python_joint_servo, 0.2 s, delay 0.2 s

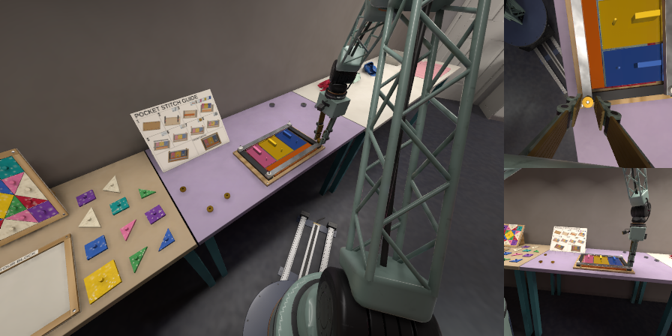R joints 26 42 100 0 39 -126, 743 -351 78, -1 0 -100, 99 17 -1, 34. Torso joints 37. Base. Head -13 48. Camera 57 192 705, 66 -15 -74, -23 -97 0
arm.servo_j([0.455, 0.735, 1.737, -0.008, 0.673, -2.192])
arm.gripper.move(0.034)
torso.move(0.037)
base.move(0.000, 0.000, 0.000)
head.move(-0.230, 0.832)

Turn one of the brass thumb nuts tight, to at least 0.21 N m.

arm.servo_j([0.454, 0.734, 1.739, -0.010, 0.671, -2.545])
arm.gripper.move(0.019)
